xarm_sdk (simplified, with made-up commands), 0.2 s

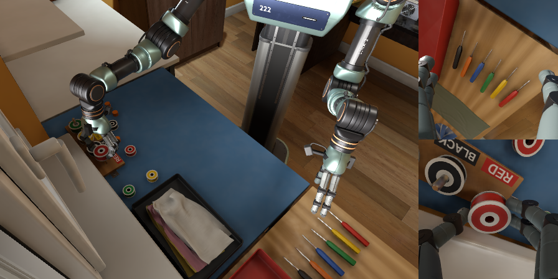R 598 -440 80, 17 2 -99, -11 99 0, 43, tips 0 -30 145, 12 30 146, -12 31 146. L 534 235 165, 40 0 -92, -92 0 -40, 126, tips 0 75 145, 12 -74 147, -12 -74 147. Base. Camera 1006 56 837, -61 -19 -77, -36 93 5
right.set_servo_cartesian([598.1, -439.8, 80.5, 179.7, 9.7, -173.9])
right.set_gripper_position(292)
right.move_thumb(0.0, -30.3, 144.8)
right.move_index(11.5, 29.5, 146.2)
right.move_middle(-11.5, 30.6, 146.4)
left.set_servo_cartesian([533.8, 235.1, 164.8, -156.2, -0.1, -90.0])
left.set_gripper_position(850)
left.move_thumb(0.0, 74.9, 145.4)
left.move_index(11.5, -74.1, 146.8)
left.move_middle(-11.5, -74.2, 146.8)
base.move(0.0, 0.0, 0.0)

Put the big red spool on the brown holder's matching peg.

right.set_servo_cartesian([598.7, -439.5, 76.6, 179.8, 9.7, -173.9])
right.set_gripper_position(192)
right.move_thumb(0.0, -14.3, 140.5)
right.move_index(11.5, 18.3, 143.4)
right.move_middle(-11.5, 16.8, 143.5)
left.move_thumb(0.0, 75.2, 145.5)
left.move_index(11.5, -73.4, 146.0)
left.move_middle(-11.5, -73.7, 146.7)
base.move(0.0, 0.1, 0.0)
